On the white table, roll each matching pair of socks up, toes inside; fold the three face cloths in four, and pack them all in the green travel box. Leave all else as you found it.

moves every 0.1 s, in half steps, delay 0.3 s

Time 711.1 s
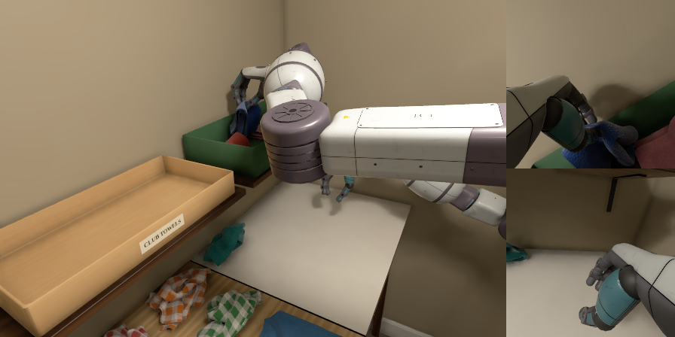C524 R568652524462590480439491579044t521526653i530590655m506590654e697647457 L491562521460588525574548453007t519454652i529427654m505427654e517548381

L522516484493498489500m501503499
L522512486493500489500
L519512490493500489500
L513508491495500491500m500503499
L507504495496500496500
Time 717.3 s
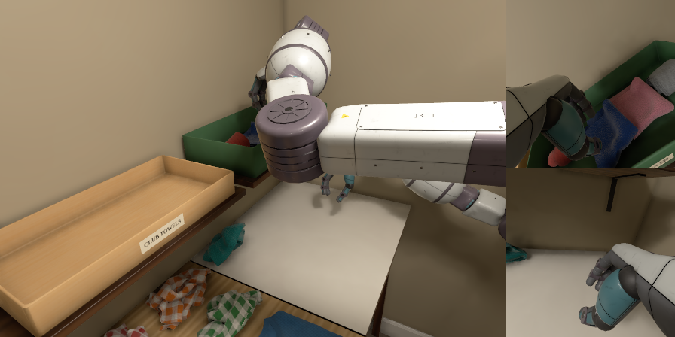C524 R568652524462590480439491579044t521526653i530590655m506590654e697647457 L510561504490599506580512440041t521472653i530411655m505411654e515544375

L508490447504510504500
L507492459502508502500
L505498478
hold
hold
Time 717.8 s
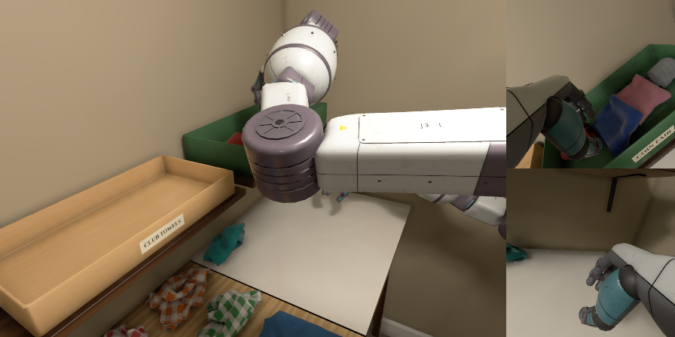C524 R568652523462590480439491579044t521526653i530590655m506590654e697647457 L512557491487598512573518434041t521472653i530411655m505411654e510545361

hold
hold
L515500480500502502500
L529502457502504504500
L546504433504506504500e489508438
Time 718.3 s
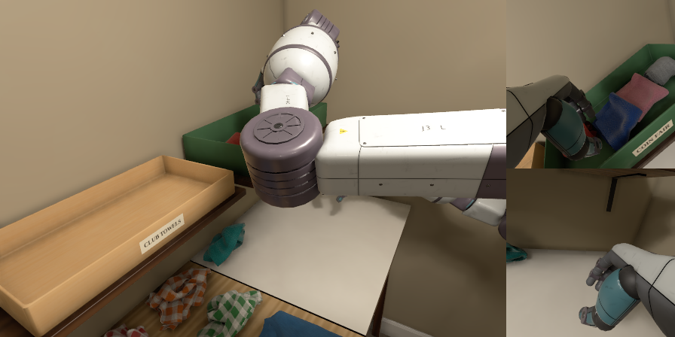C524 R568652524462590480439491579044t521526653i530590655m506590654e697647457 L512557490487599511573517434041t521472653i530411655m505411654e510545360

L554506418505508505500e487510424
L553508414505510505500e489512420
L544514419504510502500e493518423
L533522429504508502500e497518425
L524532436504508502500
